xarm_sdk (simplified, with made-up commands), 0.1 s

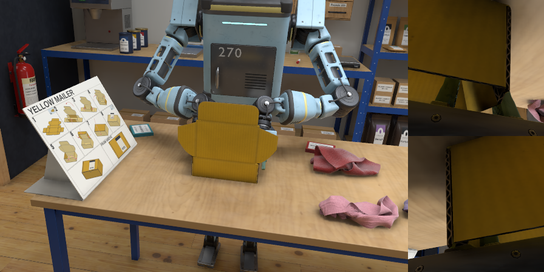R 479 -106 26, 60 0 -80, 1 100 1, 9. L 477 99 38, 61 -1 -79, 1 100 0, 36. Base. Camera 1558 99 571, -91 -15 -38, -18 98 3
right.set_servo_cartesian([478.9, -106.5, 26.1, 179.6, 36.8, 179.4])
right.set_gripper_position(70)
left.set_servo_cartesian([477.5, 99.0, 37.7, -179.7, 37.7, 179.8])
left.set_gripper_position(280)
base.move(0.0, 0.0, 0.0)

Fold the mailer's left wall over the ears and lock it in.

right.set_servo_cartesian([479.3, -105.9, 19.0, 179.5, 37.6, 179.5])
right.set_gripper_position(12)
left.set_servo_cartesian([481.3, 105.2, 33.4, -179.5, 37.6, 180.5])
left.set_gripper_position(217)
base.move(0.0, -0.1, 0.0)
